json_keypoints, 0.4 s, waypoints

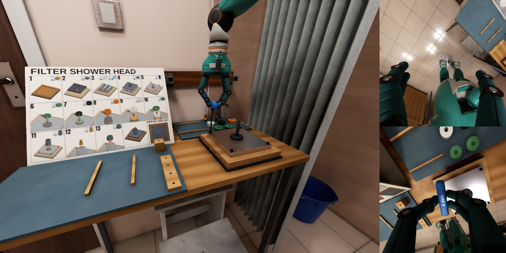R 390 -485 151, 1 2 -100, -81 -59 -2, 10, tips 0 -14 145, 12 13 146, -12 15 146. L 342 185 388, 0 -7 -100, 4 -100 7, 126, tips 0 75 145, 12 -74 147, -12 -74 147. Base. Head -52 22. Camera 165 -72 250, 58 -73 -37, -78 -62 0
{"right": {"points": [388.1, -487.9, 271.4, 402.0, -476.5, 151.8, 377.5, -494.3, 151.1], "thumb": [0.0, -13.7, 145.1], "index": [11.5, 12.6, 146.3], "middle": [-11.5, 14.7, 146.0]}, "left": {"points": [342.4, 193.7, 508.0, 345.2, 112.2, 393.6, 338.9, 257.8, 383.0], "thumb": [0.0, 75.1, 145.4], "index": [11.5, -74.0, 146.6], "middle": [-11.5, -74.0, 146.6]}, "base": [0.0, 0.0, 0.000], "head": [-0.900, 0.383]}

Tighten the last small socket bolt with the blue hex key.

{"right": {"points": [390.2, -487.1, 277.9, 396.4, -476.1, 158.2, 386.7, -493.6, 157.7], "thumb": [0.0, 5.7, 136.1], "index": [11.5, -0.3, 141.3], "middle": [-11.5, -5.0, 137.3]}, "left": {"points": [341.8, 192.6, 508.8, 344.7, 111.1, 394.4, 338.4, 256.7, 383.8]}, "base": [0.1, -0.1, 0.000]}
